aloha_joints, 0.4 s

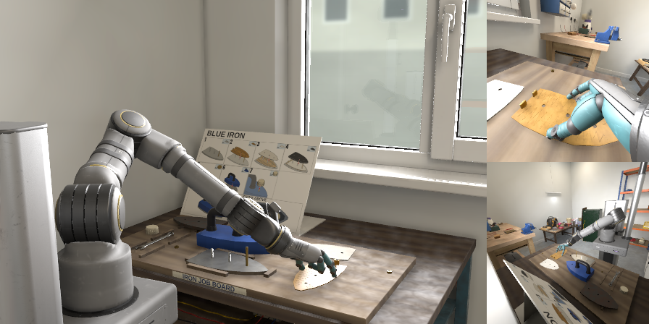R joints -28 63 -66 125 148 22 -34, 437 -299 30, 60 -10 -79, -15 -99 1, 46, tips 13 -1 105, 13 77 106, 5 38 53. Torso joints 529. Base. Camera -642 -624 498, 89 42 -19, 42 -91 -1
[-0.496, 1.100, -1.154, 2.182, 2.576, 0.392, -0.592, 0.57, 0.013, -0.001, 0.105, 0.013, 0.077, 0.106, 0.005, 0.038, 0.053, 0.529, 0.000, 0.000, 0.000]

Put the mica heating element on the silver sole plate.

[-0.521, 1.015, -1.208, 2.217, 2.496, 0.408, -0.620, 0.38, 0.014, 0.017, 0.105, 0.014, 0.061, 0.106, 0.005, 0.038, 0.052, 0.529, 0.000, 0.000, 0.000]
